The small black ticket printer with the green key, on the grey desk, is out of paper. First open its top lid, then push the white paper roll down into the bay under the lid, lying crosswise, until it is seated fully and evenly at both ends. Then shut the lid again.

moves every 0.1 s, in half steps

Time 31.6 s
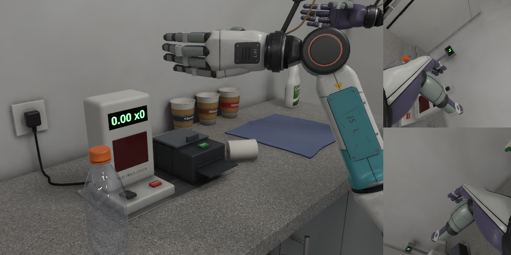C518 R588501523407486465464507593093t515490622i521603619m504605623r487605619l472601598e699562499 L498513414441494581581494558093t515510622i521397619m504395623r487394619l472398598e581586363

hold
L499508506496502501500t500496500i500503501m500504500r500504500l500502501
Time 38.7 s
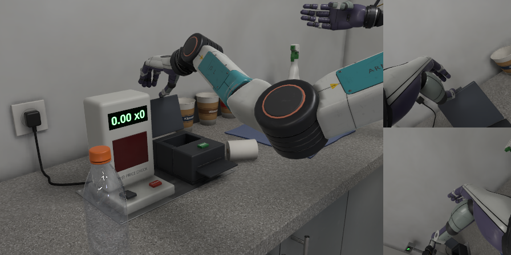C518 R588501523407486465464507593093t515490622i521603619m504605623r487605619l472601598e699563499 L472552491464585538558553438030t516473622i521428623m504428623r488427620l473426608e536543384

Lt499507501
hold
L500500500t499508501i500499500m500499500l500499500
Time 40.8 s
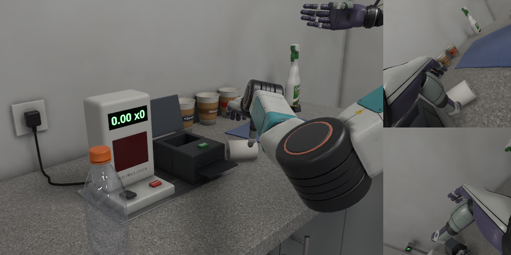C518 R588501523407486465464507593093t515490622i521603619m504605623r487605619l472601598e699563499 L533580483495591542511542410087t515504622i521401621m504401623r487400620l472403601e540551359

L500498500
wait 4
L500498502
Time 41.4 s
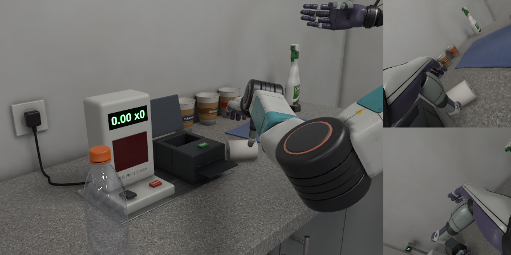C518 R588501523407486465464507593093t515490622i521603619m504605623r487605619l472601598e699563499 L533580483495591542511542410087t515504622i521401621m504401623r487400620l472403601e540551359

hold
hold
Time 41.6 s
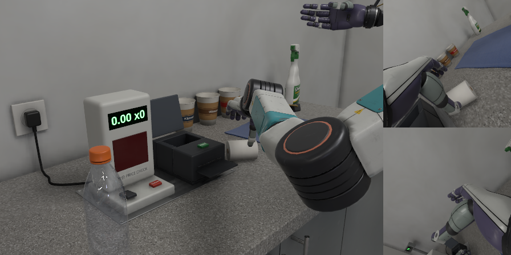C518 R588501523407486465464507593093t515490622i521603619m504605623r487605619l472601598e699563499 L532579483495591542511542410087t515504622i521401621m504401623r487400620l472403601e540551359

hold
L499520504500498500500t500497500i500503501m500503500r500502500l500502501
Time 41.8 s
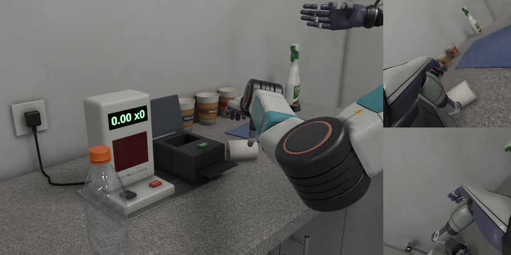C518 R588501523407486465464507593093t515490622i521603619m504605623r487605619l472601598e699563499 L532580483495591542512543410087t515504622i521401621m504401623r487400620l472403601e540551359

L499542508t500493500i500506502m500507500r500506500l500505502
L500554512500498500500t500490500i500509502m500510500r500509500l500508503
